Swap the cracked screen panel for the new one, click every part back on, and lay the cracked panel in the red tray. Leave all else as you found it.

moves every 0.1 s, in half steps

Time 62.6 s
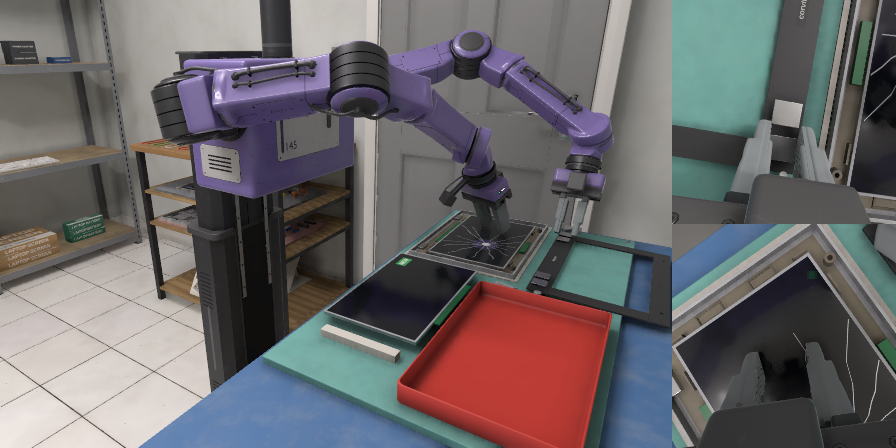C520 R590592497540588525553500415037e509509434 L622591483474591466417497556023e583502551

hold
hold
hold
R498506499500500500522 L502502501500500500523
hold
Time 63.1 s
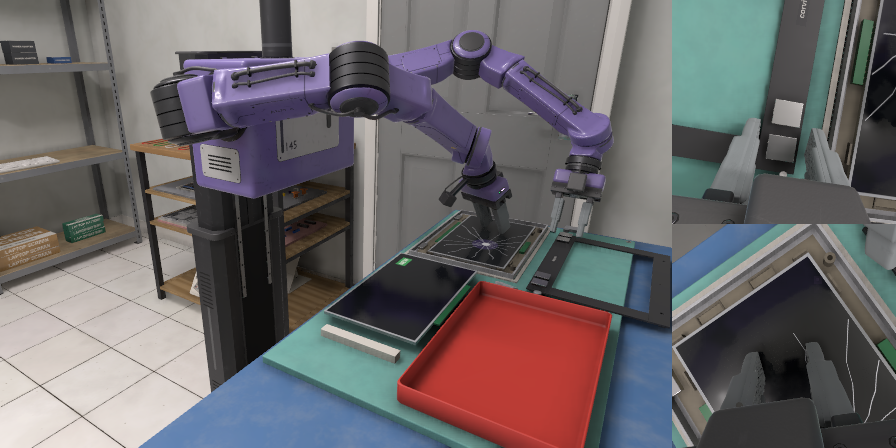C520 R590592496540588525553500415051e509509434 L623592483474591466417497556046e583502551

hold
hold
R499502502 L499496502
R499482502 L499476502500502500500
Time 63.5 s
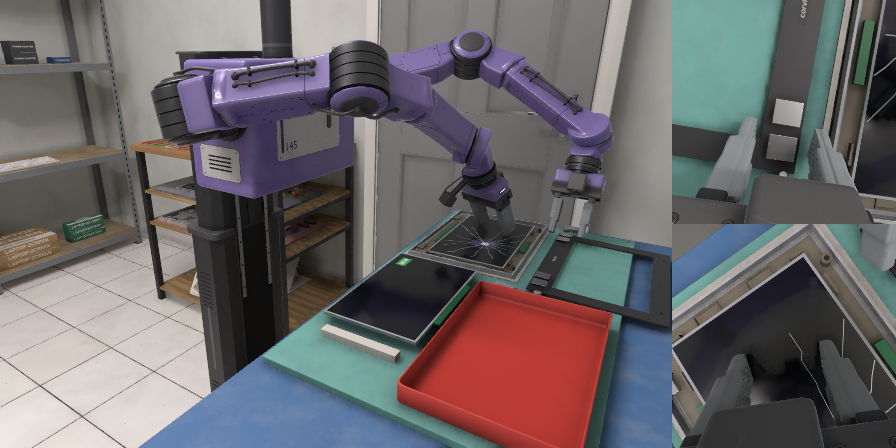C520 R590592496540588525553500415059e509509434 L623591483474591466417497556046e583502551

R497462498499502502500 L498456503500504500500
R490456486501512506500e492472487 L490454508499516494500
R482468473502522511500 L480468516498528492500
R474484463504532515500 L472486520499538487500
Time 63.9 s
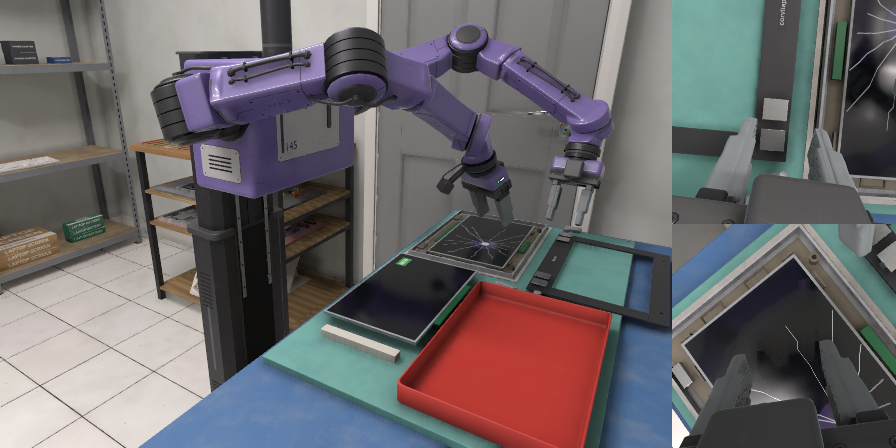C520 R588586494539589523545503411059e508505432 L621585485474591469423500564046e581498554

R473494458505536518500 L474496521497540486500
R471500457505538518500 L473502523497542486500
R470502459507538519500 L472502525497544486500
R470502459505538518500 L470502523497544486500
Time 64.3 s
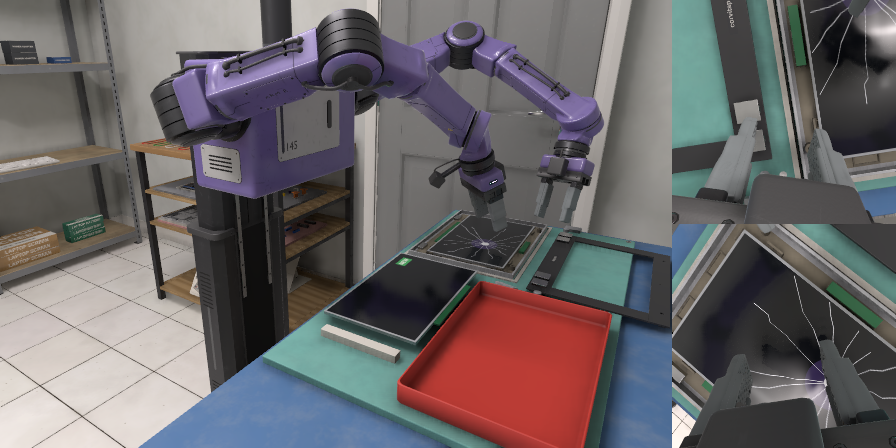C520 R583585487533593517523510403059e506499430 L616585489474593474443507582046e580496559

R471502457507538519500 L470502523498544484500
R470502459504538519500e488484485 L471502522498544484500
R470502459506538521500 L472502525498544484500
R468502457505538518500 L472502525497544486500
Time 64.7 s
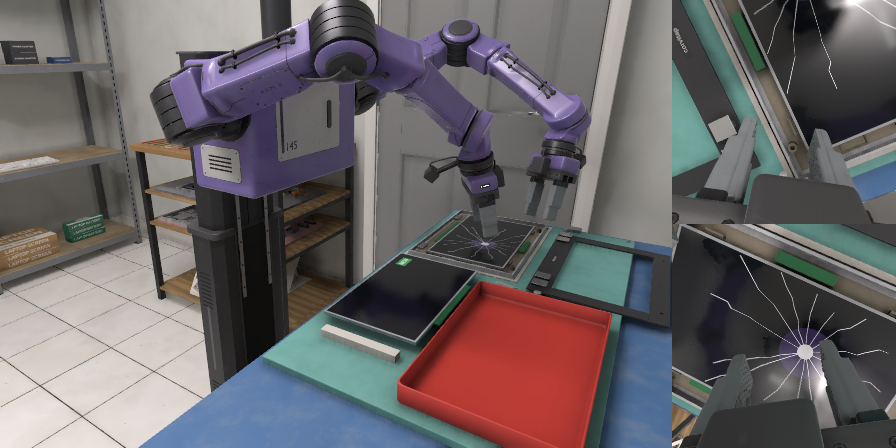C520 R578586479526596514498515401059e504496427 L611585493477595479468513594046e579495564

R470502459505538518500 L472502525497544486500
R470500459505540518500 L473502523497544486500
R470502459506540521500 L473502523497542486500
R469500460507538519500 L473502523497542486500e491506535
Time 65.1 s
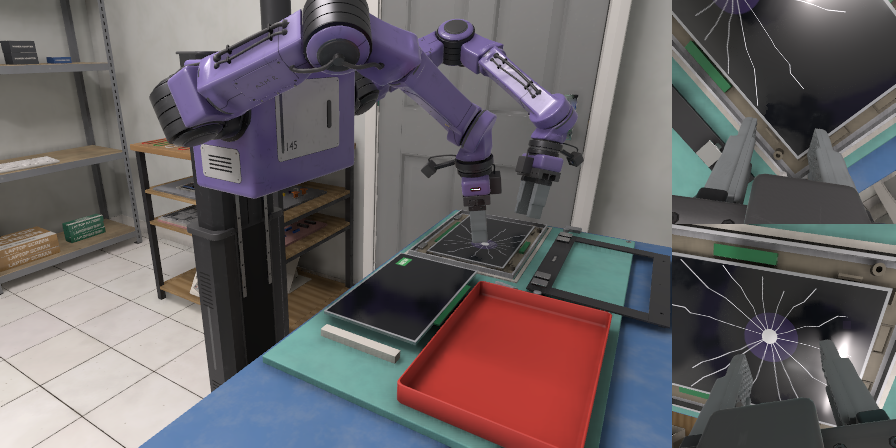C520 R573586472518598511473516405059e501492425 L606585497481597483495517599046e577494569

R470502459505538518500 L473502523498544484500e491508535
R470500461505536518500 L473502523498544484500
R471500464503534517500 L473502523500544486500
R477500470503528514500e491498485 L473502523499544487500
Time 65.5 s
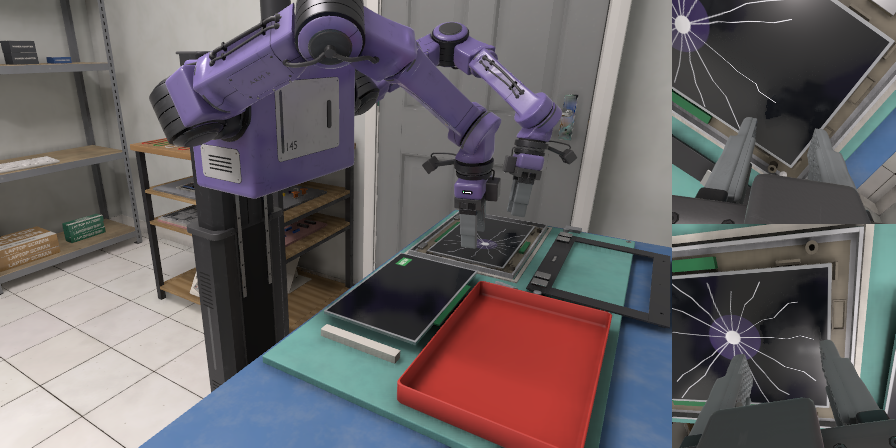C520 R568586465511599511451515414059e499490422 L601586501486598486523517596046e575495576

R483502479503520509500 L473500523497544486500
R491500489503512507500 L473500523497542486500
L474502521497538486500
L479502517499532490500
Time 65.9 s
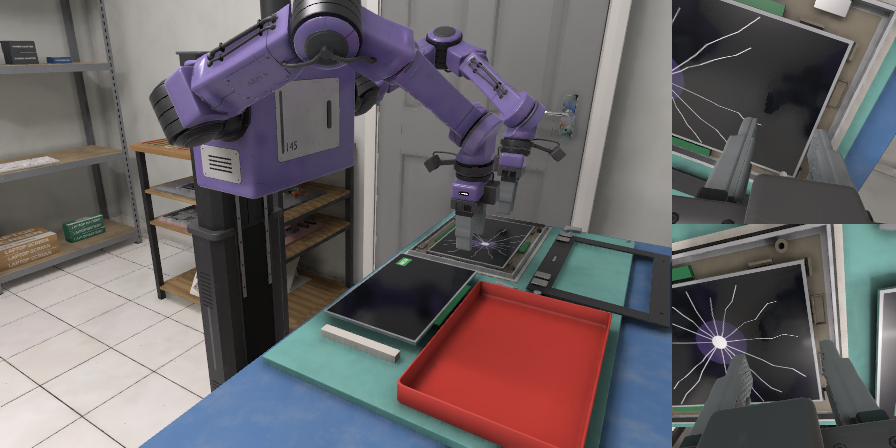C520 R566586463508599512444514418059e498490420 L597586505491599488548515587046e573497582

R500500500 L485500512500524493500
hold
L496500502499506497500
hold
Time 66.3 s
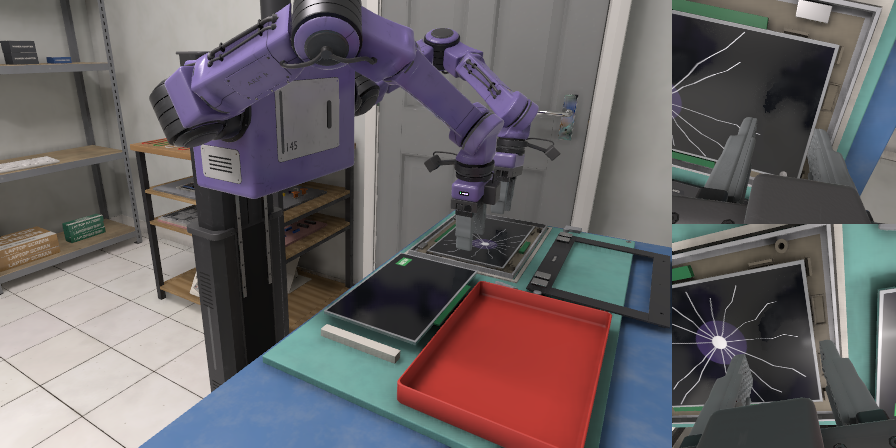C520 R566586463508599512445514418059e498490420 L595586506493599488555514582046e572498584

L500500500500500500500
hold
hold
R500512500 L499512502500500500514
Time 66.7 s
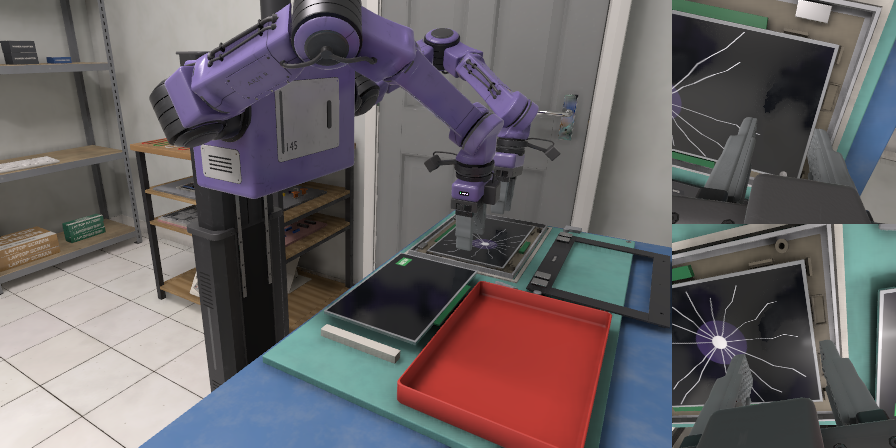C520 R566586463508599512445514418059e498490420 L595586506492599488555514582046e572498584

R499524502 L499524502
R499534502 L498534503
R499534502 L499536502
R498530499 L499530502
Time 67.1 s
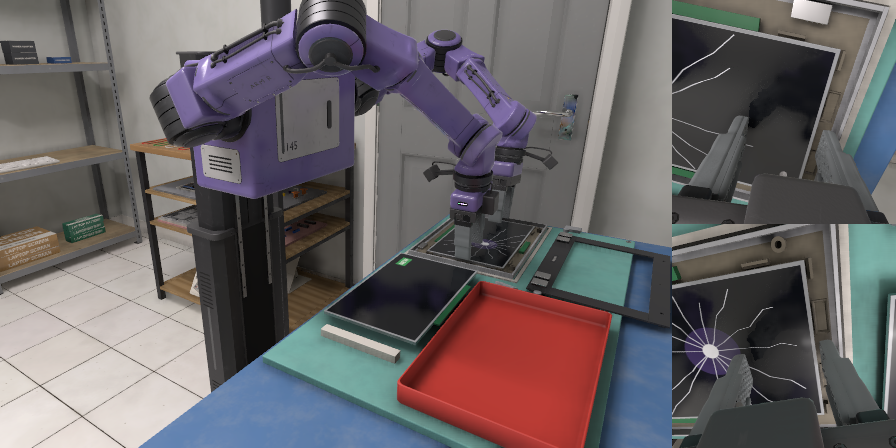C520 R566592463508599512445514418059e500493421 L595592507492599488555514582060e573499583

R497522501 L498520499
R499512502 L498510499
R502504504 L497504498
R504500505 L496500495
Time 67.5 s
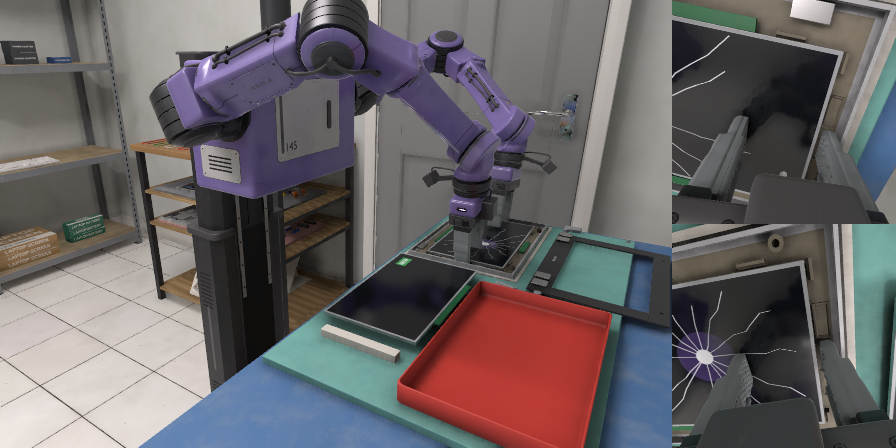C520 R566594464508599512445514418059e500494421 L595594506493599488555514582060e574500583

R504500508 L494500494
R504500508 L494500491
R506498506 L496500492
R506494506 L494496494
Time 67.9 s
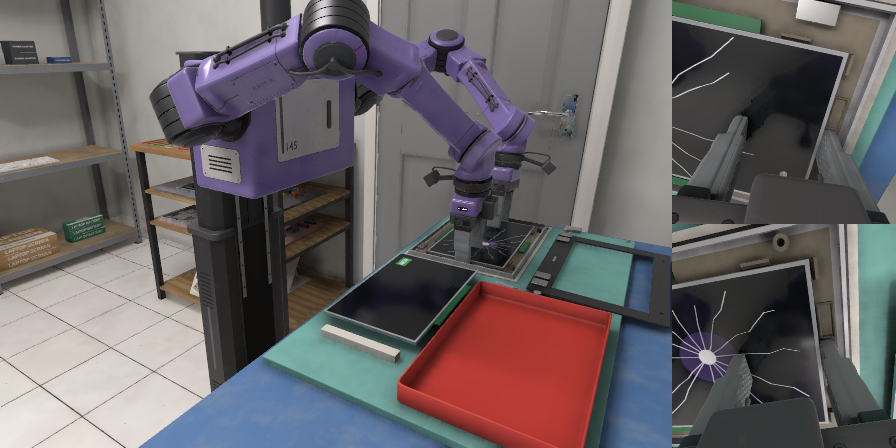C520 R566594464507599511445513418061e501494422 L594594506493599489555513582061e574499581

R504488508501500498500 L494488494
R504474508 L494476494
R503466507 L494466494
R503470507 L494472494
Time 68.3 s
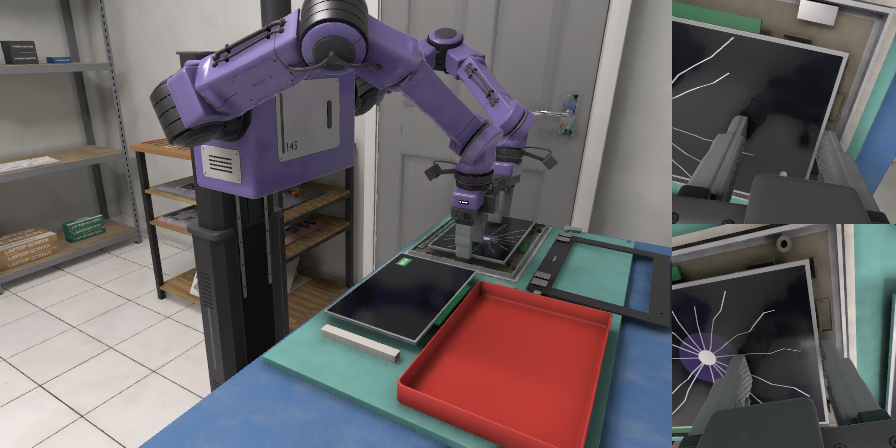C520 R566590464507599510445512418061e500492423 L594590506493599489555513582061e573498582

L494484494
hold
hold
R501480498e492494487 L493480486
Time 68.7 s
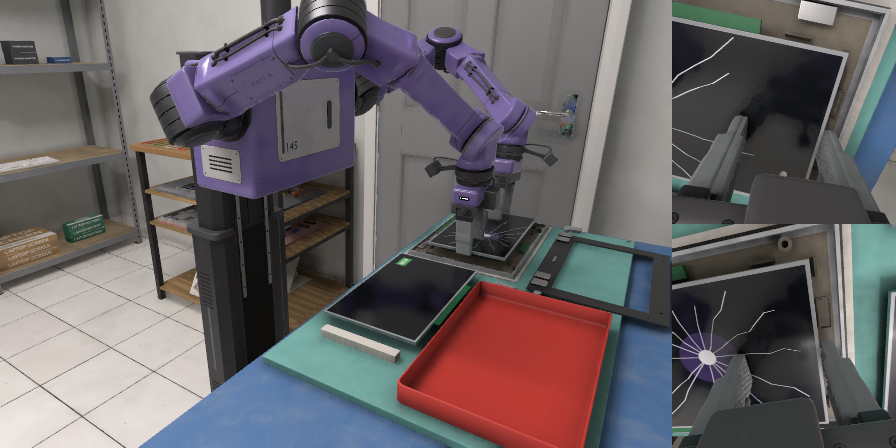C520 R566589464507599510445512418061e500491423 L594589506493599490555513582061e573498583

R498464484502500497500e481484478 L490464472e501488491
R491464448502500494500e467480459 L484464437496500499500e510476459
R484478415500500493500e457482445 L476478402495500497500e521470425
R479490390498500492500e449486433 L472490376493500496500
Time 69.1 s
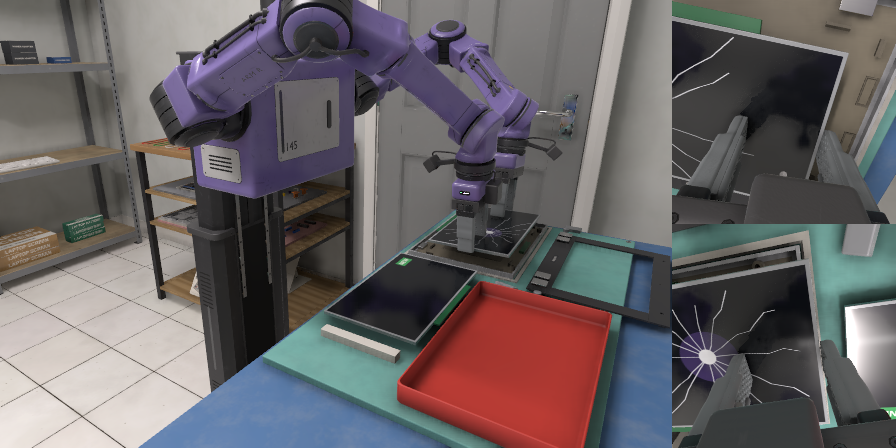C520 R564584454509599509445513417060e495488417 L592584495495599489556512582061e574494576

R477496379498500492500e444492429 L470494365492500494500
R477496379498500492500e441496433 L470494365492500494500
R477494379498500492500e441500437 L467494368492500494500
R477492379497500491500e439502440 L467494368492500494500
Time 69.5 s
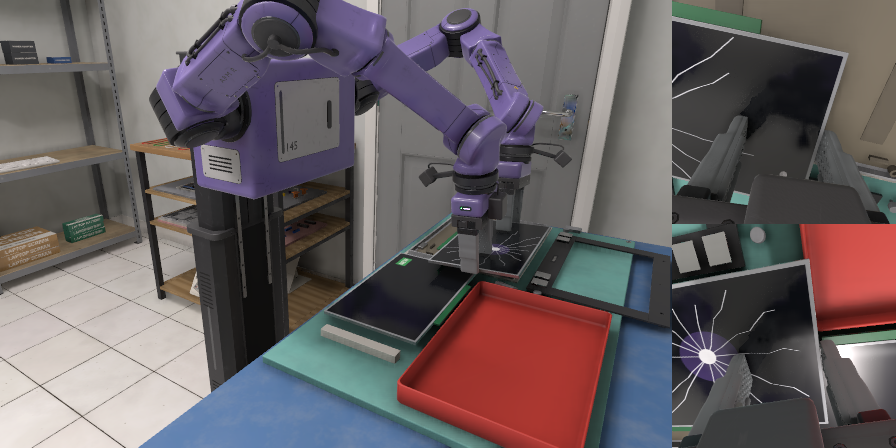C520 R560584431514599507446513417061e485487405 L588584473499599486556512582061e577489556

R477494379497500491500e439506443 L467494365490500493500
R476496376496500492500e440510446 L468494364490500493500
R477496379497500493500e439514450 L468494364492502494500
R477496379498502492500e440518453 L470494365492502494500
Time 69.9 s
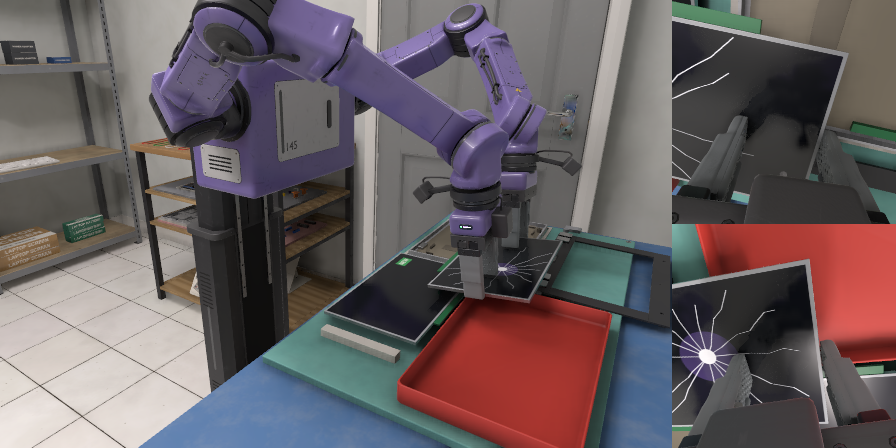C520 R556583409517598504446513417061e475488396 L584584451503599484557512582061e576489536

R477496379497502491500e440522456 L468494366492500494500
R478494377497500491500 L467492365490500493500
R475496378497500491500 L467494365490500493500
R475496378498500492500 L467494365490502493500
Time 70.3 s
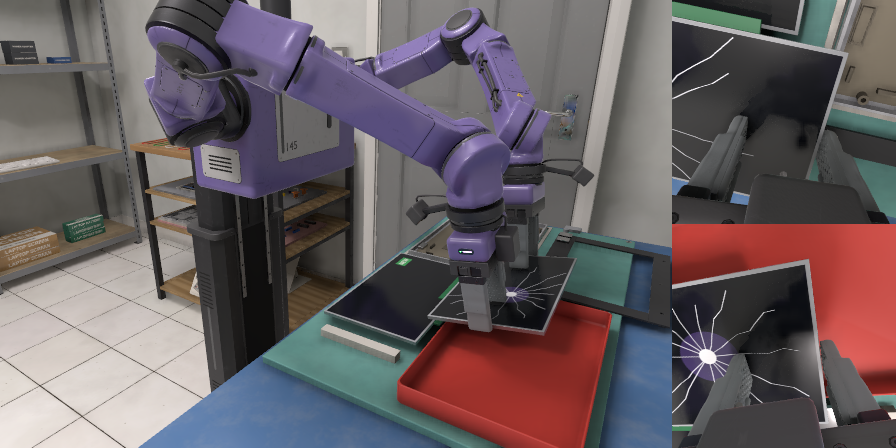C520 R551583387522597501447513416060e464492388 L579583428508598481557512581061e571492517

R477496379497500493500e452532471 L468494366492502494500
R479496383497500493500 L471494370492500494500
R481496391496500492500 L470494379492500494500
R484496412497500493500 L474494401
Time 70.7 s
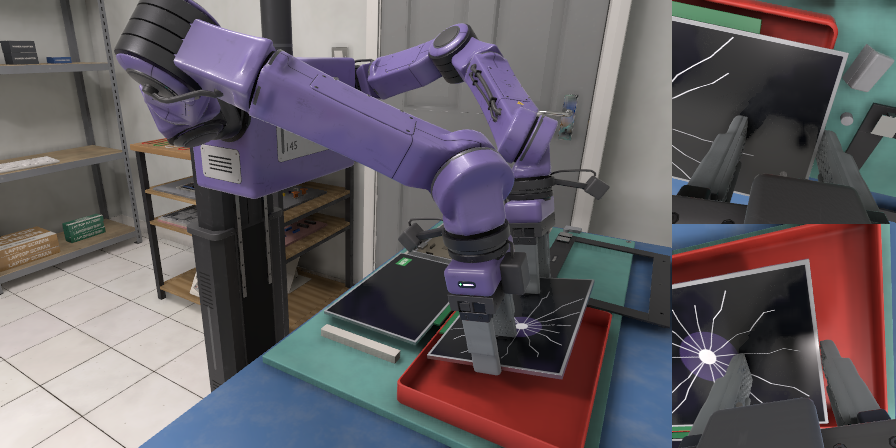C520 R547583366525597498447513416060e457497384 L575583407511597478558511581061e562501500

R489496437499500494500 L479494426492502497500
R495496468501500496500 L487494455
hold
L494496491
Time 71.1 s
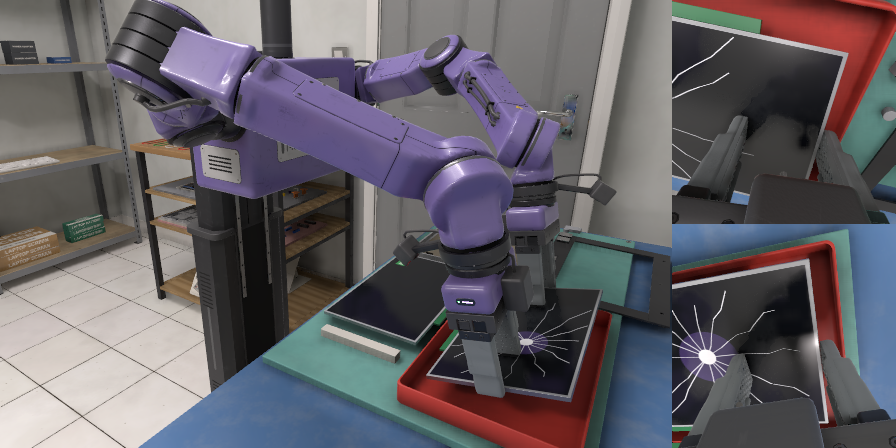C520 R545583359527596498447513416060e455500383 L574582400512596477558512580060e556506493

hold
hold
R504512508 L495512497
R505526511501498498500 L494528498497500501500
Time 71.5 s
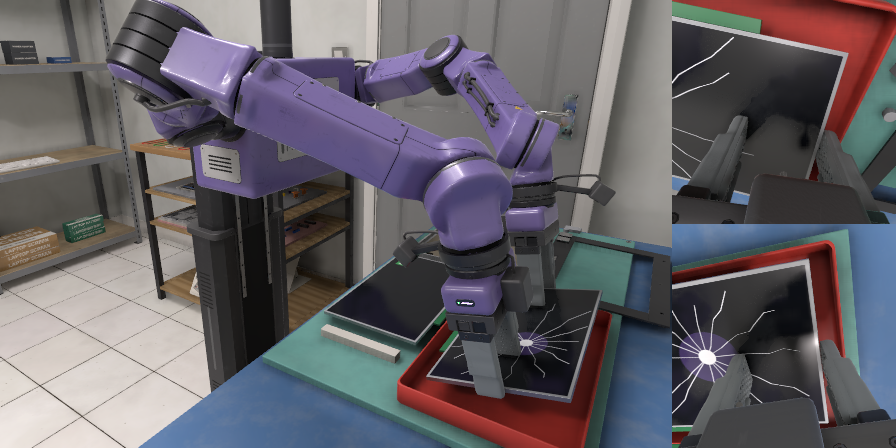C520 R545584359527596497447513416060e455500383 L574583401513596476558512580060e557506493

R505538511 L494540498
R506538509 L495540497
R504532508 L495532497
R504524508 L493524496
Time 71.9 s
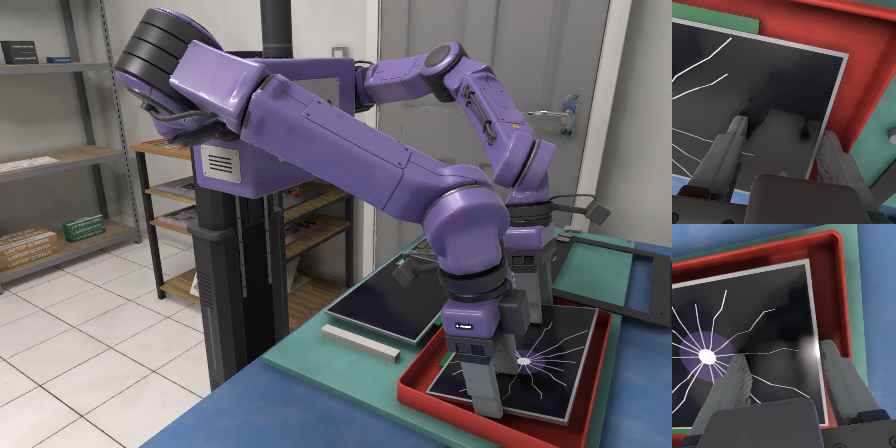C520 R546590359527596497447512416060e457502382 L574590401513596476558512580060e556509493

R503518509 L493518496
R504514508e498514496 L493514496
R502508504 L496510499
R500504500 L499506502
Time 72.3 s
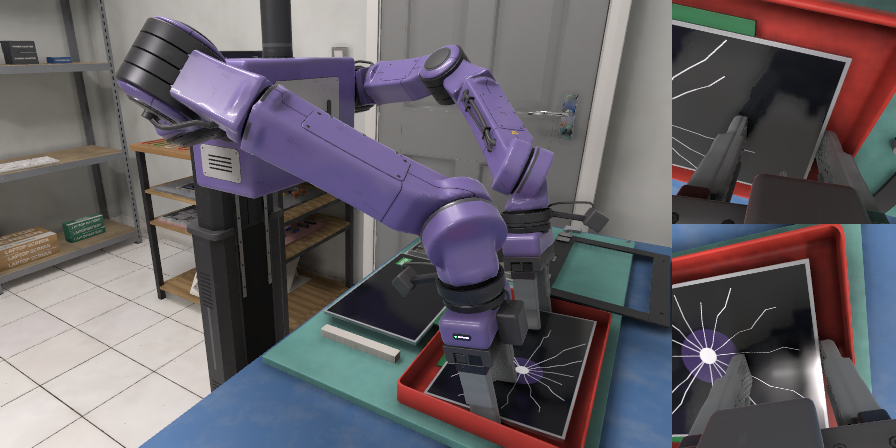C520 R546593359527596498447513416060e458504382 L574593401512596476558513581061e557510492

R499500497 L501502506
R498498496 L503500507
R496498495
R497500498 L504500505
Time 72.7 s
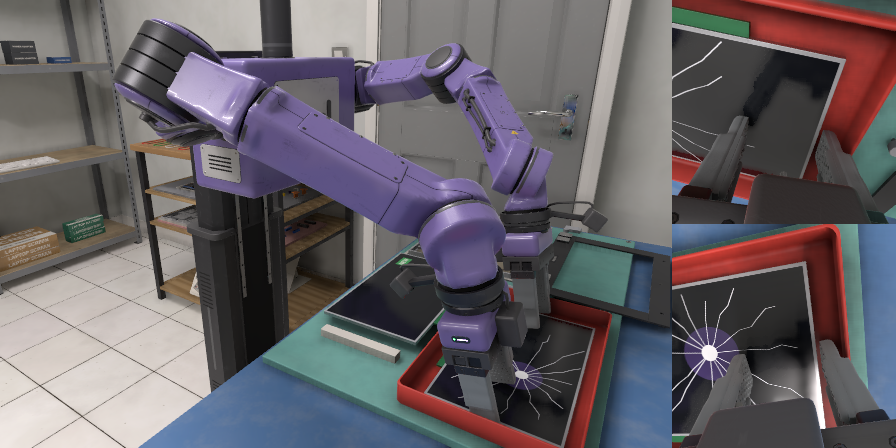C520 R545593359528596498448513416059e457505382 L574593402512596475558513580059e557510493

hold
R500500500
hold
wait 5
R500478500 L500478500
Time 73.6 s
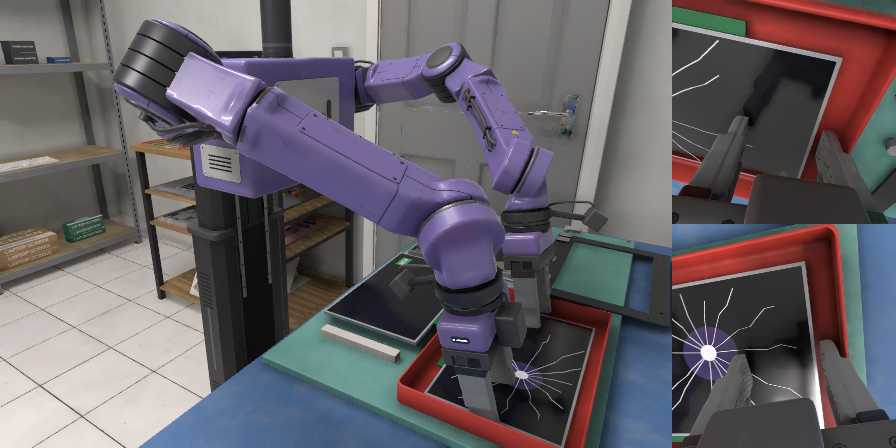C520 R545593358528596498448513416059e457505382 L574593402512596475558513580060e558510493

R498458503 L498458503e507478512
R488448518502500501500 L485448519501500503500
R472458542504500505500 L471456541503500507500
R455474568506500509500 L453474567506500509500
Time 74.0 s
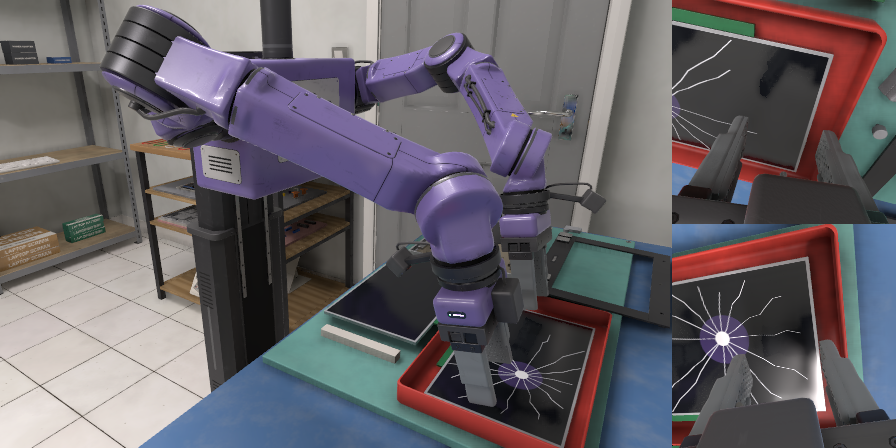C520 R543585361527596499448514416059e453500382 L572586405511596476558514580060e560504497

R440490587507500512500 L440490587508500513500
R432500599508500513500e455472504 L431500601510500514500
R429504604510500514500e455478504 L429502604510500514500
R428504606512500515500e459480504 L428502606510500514500
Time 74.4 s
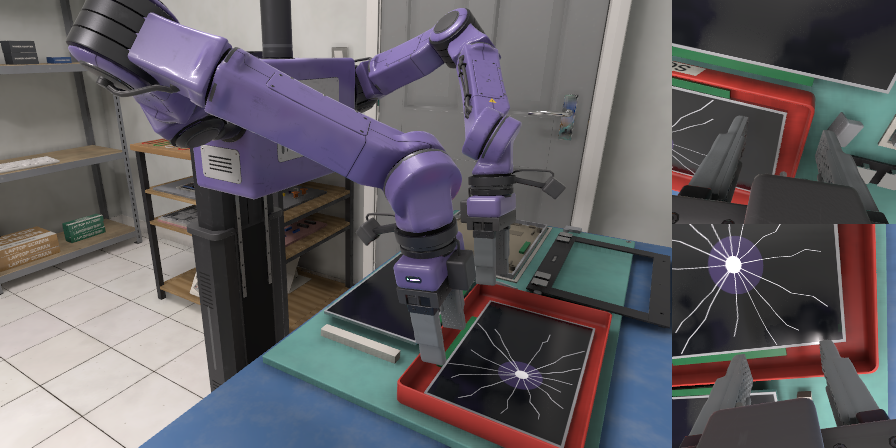C520 R532584377520598503446514417059e445495383 L561584421504598480557514581060e563492506

R426504605511500517500e465480506 L429504604512500515500
R431504601509500515500e470482506 L431504601512500515500e516468552
R435504594510500514500 L435504594510500514500
R448504576508500510500 L448502576508500513500
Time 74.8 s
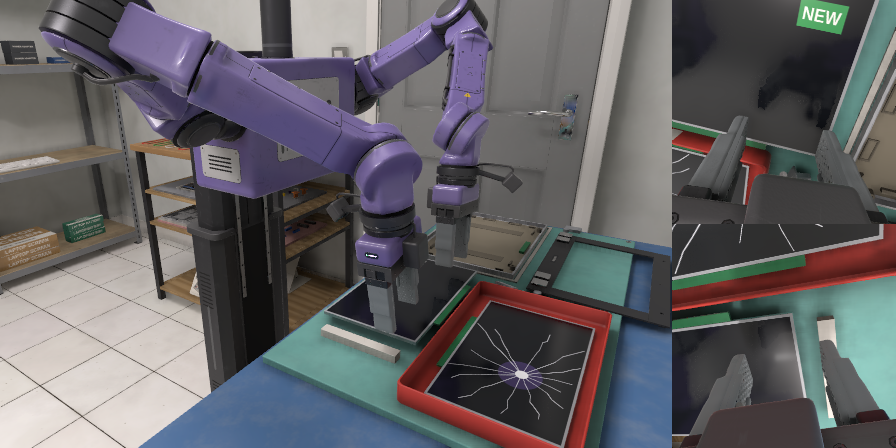C520 R520585395512599509445514418059e439492384 L549585438496599486556514582060e566485515

R461502556506500509500 L461502556
R477502531 L479502532
L491502513503500502500
hold
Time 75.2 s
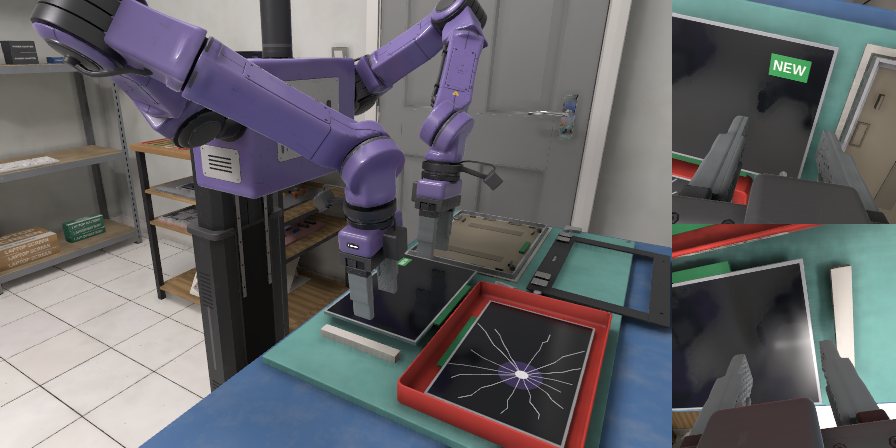C520 R515585402508599511445514418059e438490385 L544585445493599488556514582060e566483519

hold
hold
R502520501 L499520502
R502538501 L499538502
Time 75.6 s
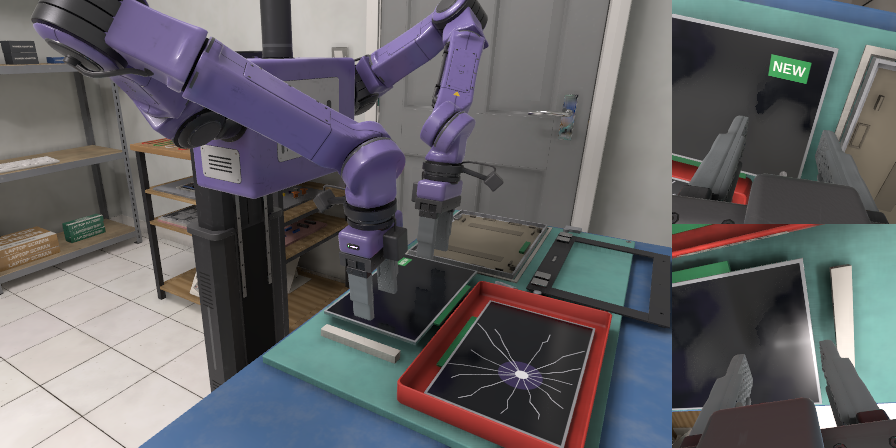C520 R515586402508599511445514418059e438490385 L544586446492599489555514582060e566483518

R502542501502498501500 L500542500
R503528499 L501530498
R502514501
R501504503 L497504498
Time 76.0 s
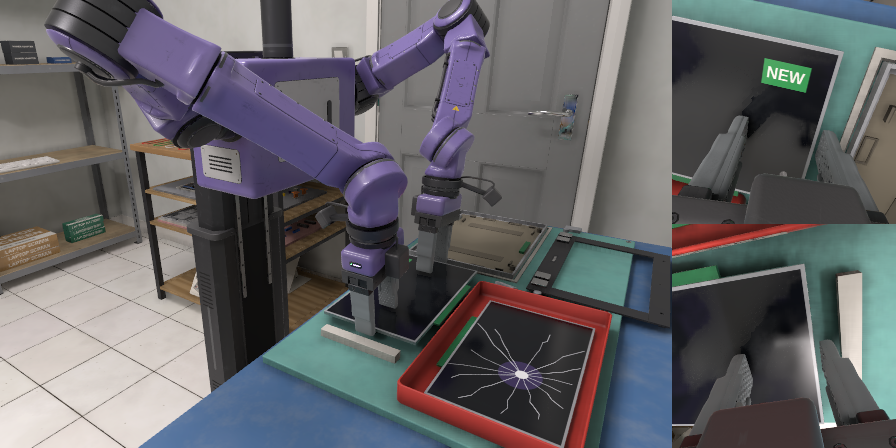C520 R515592402508599512445514418059e441492384 L544592445492599489555514582060e566486516

R503500507 L495500497
R504498508e503502499 L494500494
R504500508e503502499 L496500492
R504498508e503502499 L496498492
